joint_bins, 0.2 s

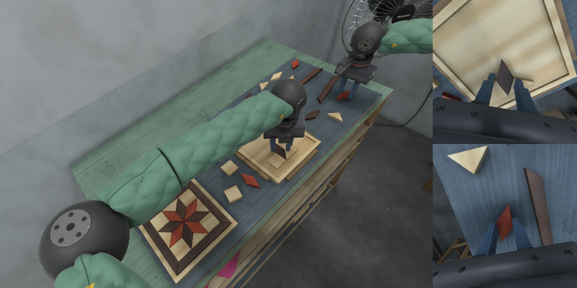R joints 32 95 -41 109 -89 79 -75, 572 -693 45, 0 1 -100, 100 1 0, 28. L joints 93 -4 -97 93 -88 82 48, 602 -332 58, 0 0 -100, -75 -67 0, 36. Torso joints 584. Camera 381 62 668, 50 -35 -79, -70 -70 -13

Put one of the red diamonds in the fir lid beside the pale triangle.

131 127 134 134 129 137 148 43 130 129 130 125 131 130 132 104 128
